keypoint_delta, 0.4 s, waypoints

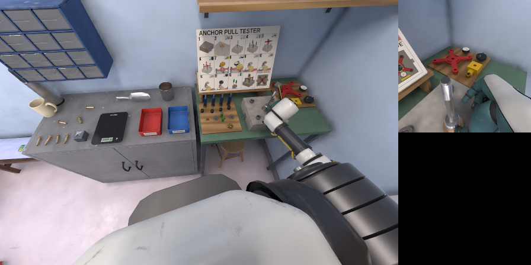R 402 587 526, -20 83 53, 93 0 36, 28, tips 8 13 124, 15 71 125, 6 43 75, -10 40 66, -21 39 60. Base. Camera 1505, 0 86 52, 100 0 0

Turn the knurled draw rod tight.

R452502510510501504491501496t509512499i499502500m500501499r500499500l500500500 B500500500
